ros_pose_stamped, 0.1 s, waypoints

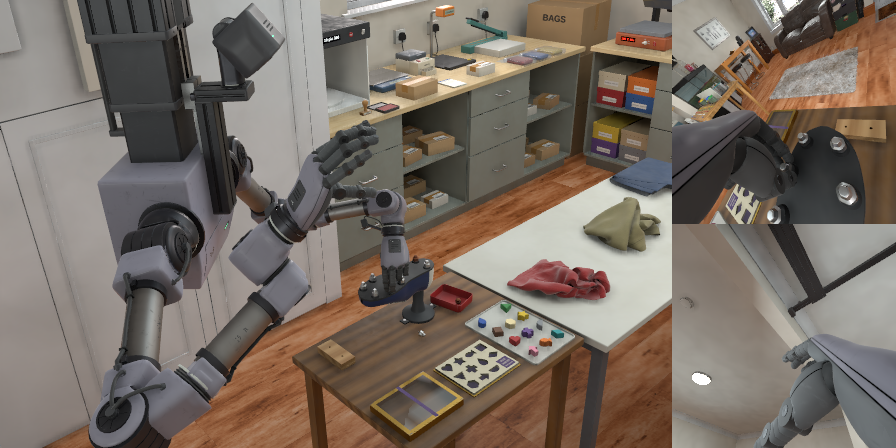R 429 -272 830, 91 40 9, 0 -23 97, 96, tips 15 -12 123, 26 105 124, 5 106 125, -16 106 122, -40 102 103. L 417 378 190, 0 0 -100, -4 100 0, 9, tips 15 -33 124, 21 -57 126, 5 -58 124, -12 -42 56, -28 -39 51. Base. Camera 514 -1243 1232, -13 88 -46, 99 11 -7
right_pose: {position: {x: 0.4287, y: -0.2717, z: 0.8297}, orientation: {x: 0.427, y: 0.520, z: 0.657, w: 0.338}}
right_gripper: {position: 0.0960}
right_thumb: {thumb_x: 0.0150, thumb_y: -0.0121, thumb_z: 0.1231}
right_index: {index_x: 0.0259, index_y: 0.1055, index_z: 0.1244}
right_middle: {middle_x: 0.0050, middle_y: 0.1064, middle_z: 0.1253}
right_ring: {ring_x: -0.0161, ring_y: 0.1062, ring_z: 0.1217}
right_little: {little_x: -0.0397, little_y: 0.1020, little_z: 0.1032}
left_pose: {position: {x: 0.4167, y: 0.3781, z: 0.1904}, orientation: {x: -0.022, y: 1.000, z: 0.001, w: 0.002}}
left_gripper: {position: 0.0094}
left_thumb: {thumb_x: 0.0151, thumb_y: -0.0332, thumb_z: 0.1238}
left_index: {index_x: 0.0213, index_y: -0.0574, index_z: 0.1257}
left_middle: {middle_x: 0.0050, middle_y: -0.0578, middle_z: 0.1244}
left_ring: {ring_x: -0.0117, ring_y: -0.0421, ring_z: 0.0561}
left_little: {little_x: -0.0276, little_y: -0.0395, little_z: 0.0512}
base: {forward: 0.0000, left: 0.0000, turn_left: 0.000}

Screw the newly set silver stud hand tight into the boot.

right_pose: {position: {x: 0.4287, y: -0.2720, z: 0.8297}, orientation: {x: 0.428, y: 0.520, z: 0.658, w: 0.338}}
right_index: {index_x: 0.0259, index_y: 0.1054, index_z: 0.1244}
right_ring: {ring_x: -0.0161, ring_y: 0.1062, ring_z: 0.1218}
left_pose: {position: {x: 0.4170, y: 0.3779, z: 0.1915}, orientation: {x: 0.128, y: 0.992, z: -0.001, w: -0.003}}
left_gripper: {position: 0.0000}
left_thumb: {thumb_x: 0.0171, thumb_y: -0.0534, thumb_z: 0.1164}
left_index: {index_x: 0.0204, index_y: -0.0435, index_z: 0.1201}
left_middle: {middle_x: 0.0050, middle_y: -0.0502, middle_z: 0.1211}
left_ring: {ring_x: -0.0115, ring_y: -0.0417, ring_z: 0.0562}
left_little: {little_x: -0.0272, little_y: -0.0389, little_z: 0.0520}
base: {forward: 0.0001, left: -0.0001, turn_left: 0.000}
